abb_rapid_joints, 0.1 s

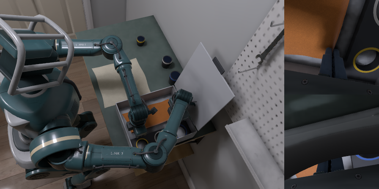R joints 88 26 -99 71 -88 81 -134, 560 -149 24, 0 0 -100, -1 -100 0, 2. L joints 92 -13 -103 79 94 -78 91, 360 -152 24, 0 1 -100, 0 -100 -1, 2. Torso joints 314. Base. Camera 164 -510 1119, 24 42 -87, 93 -36 7
T_ROB_R: MoveAbsJ [88.5,25.8,-98.6,71.1,-88.0,80.8,-134.2], vmax, fine, tool0;
T_ROB_R: g_MoveTo 2.3;
T_ROB_L: MoveAbsJ [91.8,-13.1,-102.6,79.1,94.2,-78.1,91.3], vmax, fine, tool0;
T_ROB_L: g_MoveTo 2.5;
Set_torso [314.3];
Set_base [0.0,0.0,0.0];

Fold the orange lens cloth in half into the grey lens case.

T_ROB_R: MoveAbsJ [88.6,25.8,-98.5,71.2,-88.0,80.8,-134.2], vmax, fine, tool0;
T_ROB_R: g_MoveTo 22.3;
T_ROB_L: MoveAbsJ [91.9,-13.0,-102.5,79.1,94.3,-78.2,91.3], vmax, fine, tool0;
T_ROB_L: g_MoveTo 22.5;
